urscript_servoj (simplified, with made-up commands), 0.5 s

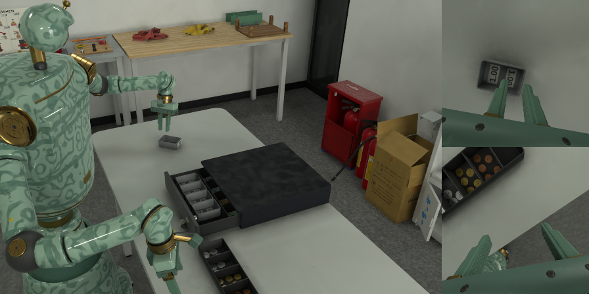R joints 45 48 -29 92 92 -114 49, 539 -381 887, 21 3 -98, 16 -99 0, 80. L joints -19 54 29 106 113 -123 -62, 291 500 835, -5 -20 -98, -97 23 1, 24. Torso joints 310. Base. Camera 734 -1100 1713, -10 85 -51, 99 12 0
right: servoj([0.7885, 0.8451, -0.4976, 1.6048, 1.6129, -1.9878, 0.8471])
right: rq_move(71)
left: servoj([-0.3298, 0.9435, 0.5104, 1.8555, 1.9760, -2.1549, -1.0757])
left: rq_move(200)
set_torso([0.310])
set_base([0.000, 0.000, 0.0000])

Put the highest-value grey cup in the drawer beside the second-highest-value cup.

right: servoj([0.7899, 0.8462, -0.4980, 1.6068, 1.6147, -1.9900, 0.8499])
left: servoj([-0.3321, 0.9337, 0.5356, 1.8194, 1.9855, -2.1872, -1.1205])
set_base([0.000, 0.000, -0.0003])
